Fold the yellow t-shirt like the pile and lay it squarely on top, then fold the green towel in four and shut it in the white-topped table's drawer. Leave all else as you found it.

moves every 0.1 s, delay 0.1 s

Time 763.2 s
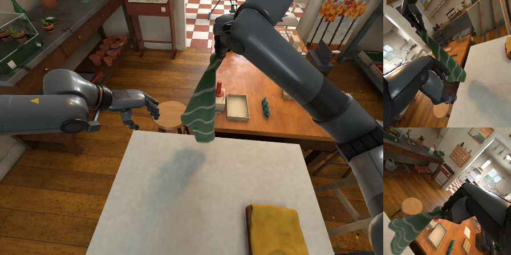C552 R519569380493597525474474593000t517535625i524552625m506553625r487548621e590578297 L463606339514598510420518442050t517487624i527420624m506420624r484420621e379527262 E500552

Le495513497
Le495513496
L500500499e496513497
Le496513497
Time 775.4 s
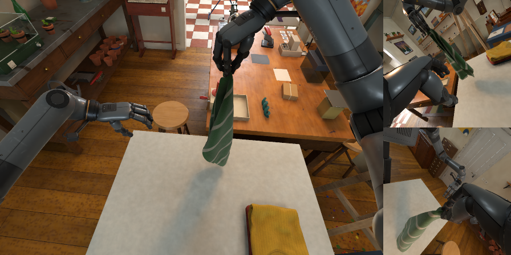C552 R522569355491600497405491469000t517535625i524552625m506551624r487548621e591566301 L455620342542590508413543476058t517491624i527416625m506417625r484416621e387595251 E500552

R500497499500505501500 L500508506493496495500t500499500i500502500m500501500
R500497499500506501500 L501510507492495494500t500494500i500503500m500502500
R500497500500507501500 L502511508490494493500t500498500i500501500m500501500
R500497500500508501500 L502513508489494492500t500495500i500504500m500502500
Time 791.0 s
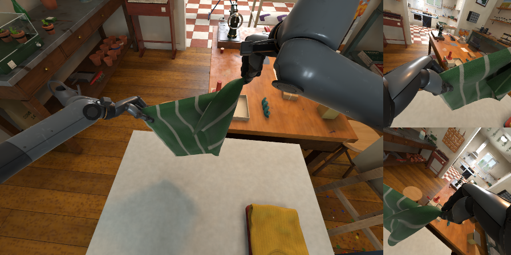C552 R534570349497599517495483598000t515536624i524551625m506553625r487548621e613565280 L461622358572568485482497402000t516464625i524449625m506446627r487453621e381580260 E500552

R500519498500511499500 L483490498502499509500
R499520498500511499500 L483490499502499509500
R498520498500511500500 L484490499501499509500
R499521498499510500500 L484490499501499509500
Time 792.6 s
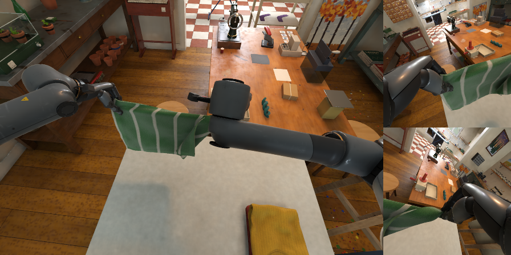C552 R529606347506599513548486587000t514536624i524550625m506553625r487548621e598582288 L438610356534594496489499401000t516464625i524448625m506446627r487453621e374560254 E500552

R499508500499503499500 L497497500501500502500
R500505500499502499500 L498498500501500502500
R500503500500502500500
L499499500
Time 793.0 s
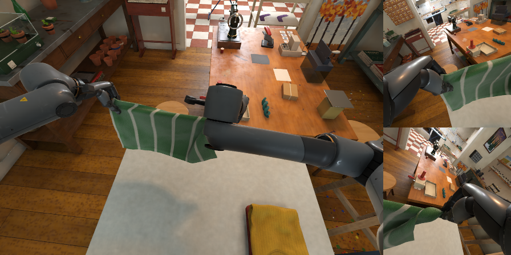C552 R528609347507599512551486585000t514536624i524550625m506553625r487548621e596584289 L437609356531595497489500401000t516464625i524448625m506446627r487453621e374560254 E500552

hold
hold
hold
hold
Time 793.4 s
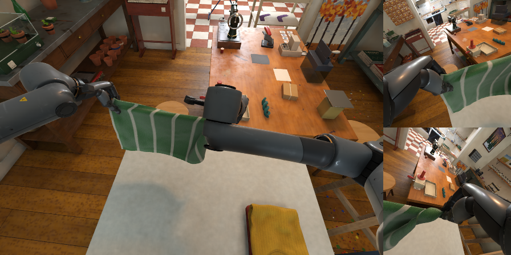C552 R528609347507599512552486584000t514536624i524550625m506554625r487548621e596584289 L437609356531595497489500401000t516464625i524448625m506446627r487453621e374559254 E500552

hold
hold
hold
hold
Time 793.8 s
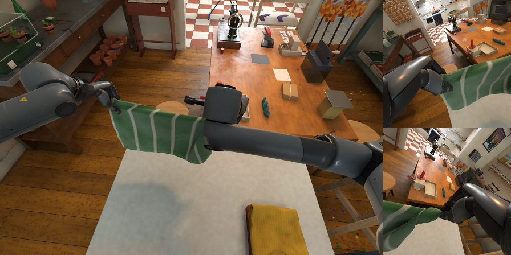C552 R528609347507599512552486584000t514536624i524550625m506554625r487548621e596584289 L437609356531595497489500401000t516464625i524448625m506446627r487453621e374559254 E500552

hold
hold
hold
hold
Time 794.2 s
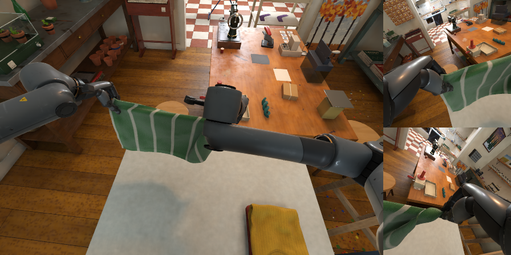C552 R528609347507599512552486584000t514536624i524550625m506554625r487548621e596584289 L437609356531595497489500401000t516464625i524448625m506446627r487453621e374559254 E500552

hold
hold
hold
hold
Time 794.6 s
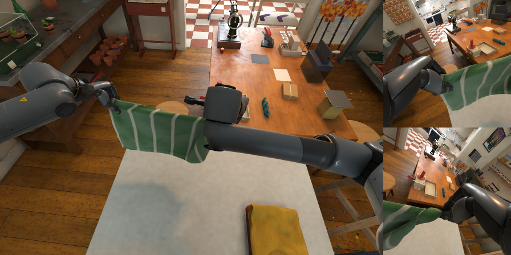C552 R528609347507599512552486584000t514536624i524550625m506554625r487548621e596584289 L437609356531595497489500401000t516464625i524448625m506446627r487453621e374559254 E500552

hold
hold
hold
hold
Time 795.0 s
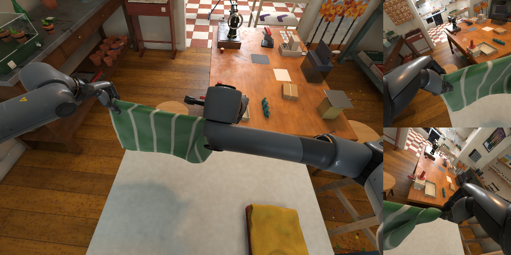C552 R528609347507599512552486584000t514536624i524550625m506554625r487548621e596584289 L437609356531595497489500401000t516464625i524448625m506446627r487453621e374559254 E500552

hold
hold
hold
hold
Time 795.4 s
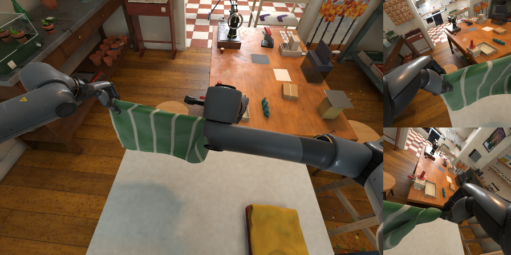C552 R528609347507599512552486584000t514536624i524550625m506554625r487548621e596584289 L437609356531595497489500401000t516464625i524448625m506446627r487453621e374559254 E500552

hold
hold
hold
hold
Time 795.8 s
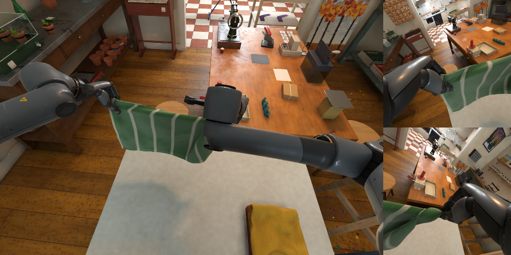C552 R528609347507599512552486584000t514536624i524550625m506554625r487548621e596584289 L437609356531595497489500401000t516464625i524448625m506446627r487453621e374559254 E500552

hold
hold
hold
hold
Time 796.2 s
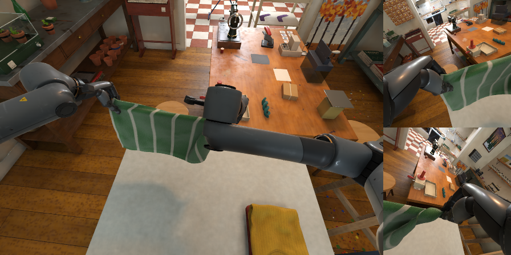C552 R528609347507599512552486584000t514536624i524550625m506554625r487548621e596584289 L437609356531595497489500401000t516464625i524448625m506446627r487453621e374559254 E500552

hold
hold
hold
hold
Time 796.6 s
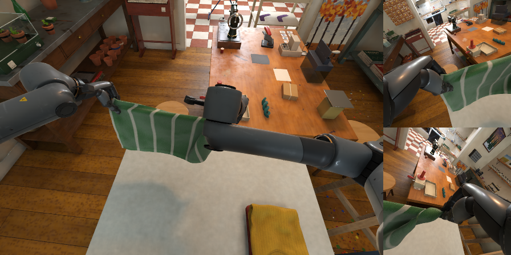C552 R528609347507599512552486584000t514536624i524550625m506554625r487548621e596584289 L437609356531595497489500401000t516464625i524448625m506446627r487453621e374559254 E500552

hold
R501500500
R501501502 L500501502
R501503504 L500503504
R501506508499502500500 L499506508
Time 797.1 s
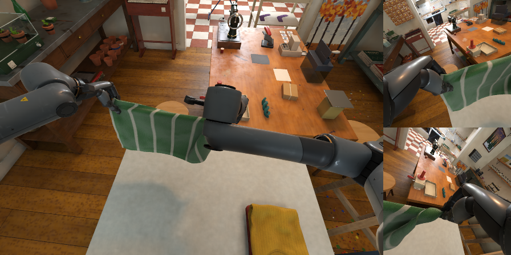C552 R528610347507599512552486584000t514536624i524550625m506554625r487548621e596584289 L437610357531595497489500401000t516464625i524448625m506446627r487453621e374560255 E500552

R501508512499503501500 L499509512
R501512517498504501500 L499512517
R501516520498505501500 L500515520500500501500
R501518523498506501500e490502507 L500519522
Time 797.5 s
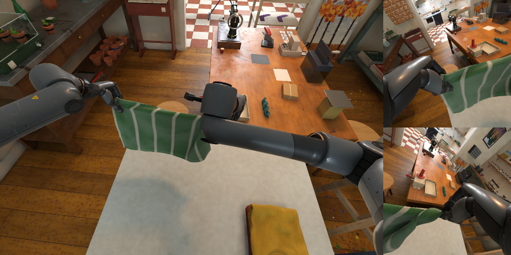C552 R528615354506599510557489581000t514536624i524550625m506554625r487548621e593586290 L437615363530595497489500401000t516464625i524448625m506446627r487453621e377566260 E500552

R501520524498506501500e489501507 L501521523501501500500
R500521522498507502500e487503506 L500521522501501500500
R500521520498507502500 L500521520
R501521518498507502500 L500521518
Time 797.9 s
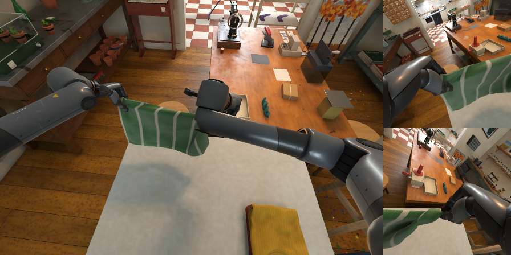C552 R527623362505600506564492576000t514536624i524550625m506554625r487548621e589586293 L437623371530595497488500401000t516464625i524448625m506446627r487453621e380572265 E500552

R501521516498507502500 L500521516501501501500
R501521513498507502500 L500522513
R501521511498507502500 L500522510
R501521508498506502500 L500522507501500500500
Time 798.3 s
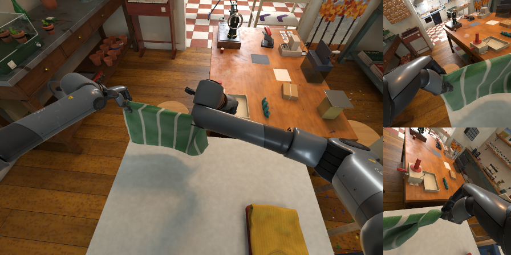C552 R527633369502600502573497568000t514536624i524550625m506554625r487548621e581590294 L437633378529596497487501401000t516464625i524448625m506446627r487453621e386579272 E500552

R501521505498506502500 L500521505
R501522502499506501500 L500521502501501500500
R501522501500506500500e493505500 L500521500501501501500
R501522499500505500500e494504500 L500522499e504506501
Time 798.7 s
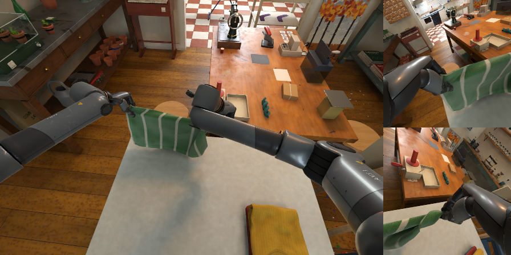C552 R527642371501600500579499562000t513536624i524550625m506554625r487548621e577592295 L437642380529596498486502401000t516464625i524448625m506446627r487453621e389583273 E500552

R501521499500505500500 L500522499
R501521499500505500500 L499521499
R500522497500505500500 L499521497501501500500
R499521492500505500500 L499521492501501501500
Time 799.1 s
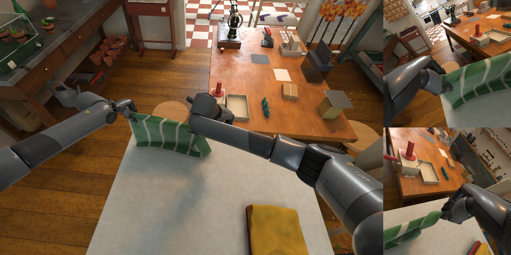C552 R527651370501600500583500556000t513536624i524550625m506554625r487548621e574594294 L437651379528596498486502401000t516463625i524448625m506446627r487453621e390585273 E500552

R499520486500505500500 L498521487
R499520481500505500500 L497520481
R498520477500505500500 L497520477
R497520475500505500500 L497520475501501500500
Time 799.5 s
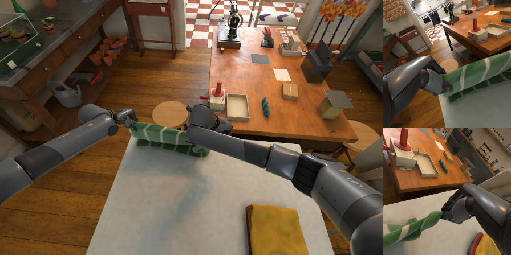C552 R526661363500600500587500549000t513536624i524550625m506554625r487548621e572600289 L436661372527596498486502401000t516463625i524448625m506446627r487453621e390590267 E500552

R497520474500505499500e501510489 L497520474
R498520475500505499500 L497520475
R498520476500505500500 L497521476500500501500
R498520476500505500500 L497521476500501501500
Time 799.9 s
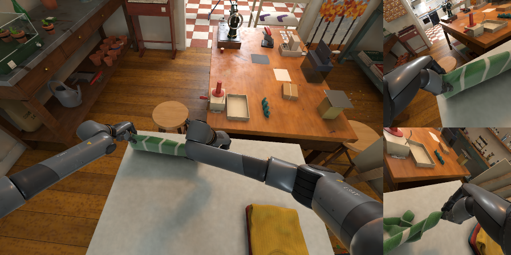C552 R525670352500600500590500543000t513536624i524550625m506554625r487548621e572605284 L435670361527596499485503401000t516463625i524448625m506446627r487453621e388593259 E500552

R498521474500505500500 L497522474
R498521473500505499500 L496522473
R497520473500504499500 L497522473
R497519473500504500500e499508488 L497521473501501501500
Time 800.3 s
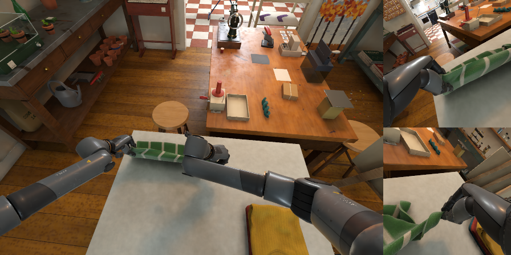C552 R524678342501600500593500537000t513536624i524550625m506554626r487548621e571609280 L434678351526596499484503401000t516463625i524448625m506446627r487453621e388595253 E500552

R498518473500505500500e500508488 L497520473
R499517473500505500500e499509487 L497518473
R498516474500505500500e498509486 L497517474
R498514475500505500500e497508487 L497515475500501500500
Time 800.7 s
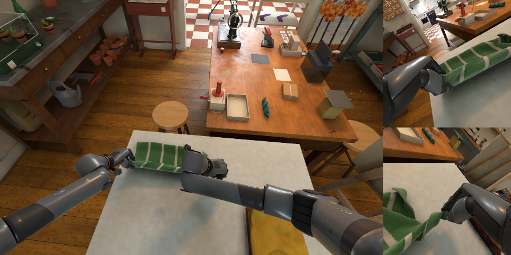C552 R523686331500600500595500530000t513536624i524550625m506554626r487548621e571612274 L433687340525597500483504402000t516463625i524448625m506446627r487453621e389598243 E500552

R498513476499505499500e497507487 L497514476
R498512476499505499500e497507488 L497513477
R498512477500505500500e498506488 L497513477501501501500
R499510479500505500500 L497511479
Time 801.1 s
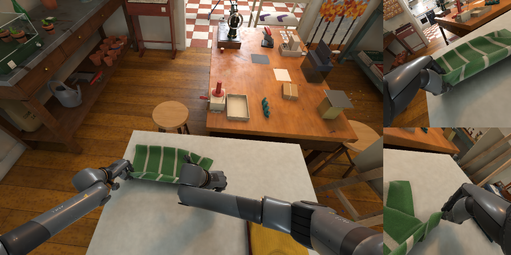C552 R522692319500600500597500522000t513536624i524550625m506554626r487548621e570616267 L432693328525597500482505402000t516463625i524448625m506446627r487453621e390600234 E500552

R499508481500504500500 L498508481
R499506485500503499500 L498506485
R499504489500503499500 L498504489
R500503493 L498503493
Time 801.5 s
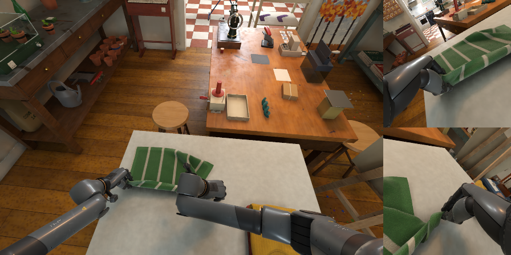C552 R521695313501600500599499517000t513536624i524549625m506554626r487548621e569618263 L431697322525597500481505402000t516463625i524448625m506446627r487453621e391601228 E500552

R500502496 L499502496
hold
hold
hold
hold
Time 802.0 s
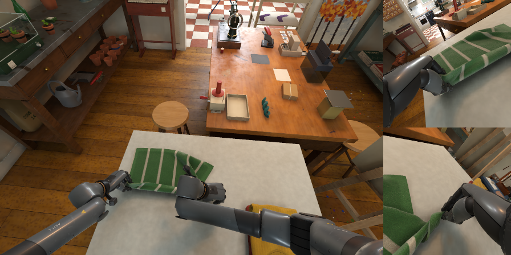C552 R521695311501600500599499517000t513536624i524549625m506554626r487548621e568619263 L431697321525597500481505402000t516463625i524448625m506446627r487453621e391601227 E500552

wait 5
R501499501i499490496
R501498501t505510497i500500499m500501499r499508501
R501497500t504491500i502518502m500511500r498524502
R501496500t504478499i503529500m500521499r497533501
R501495501t503474500r498523500
